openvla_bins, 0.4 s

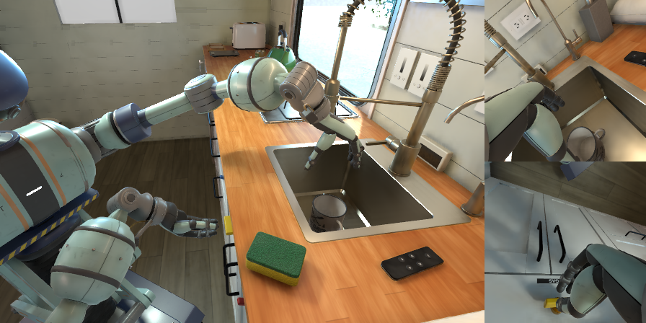R -75 173 651, 99 11 6, -10 47 88, 9, tips 12 30 124, 22 50 123, 3 59 126, -12 67 122. L 215 8 611, -1 83 56, -99 5 -9, 96, tips 15 13 123, 21 -106 124, 4 -106 126, -13 -107 122. Camera 1336, 1 -83 -56

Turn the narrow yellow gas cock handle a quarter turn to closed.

93 114 129 128 128 128 88 130 121 128 127 144 130 129 138 128 128 140 128 128 128 128 128 128 128 255 128 128 128 128 128 128 128 128 128 128 128 128
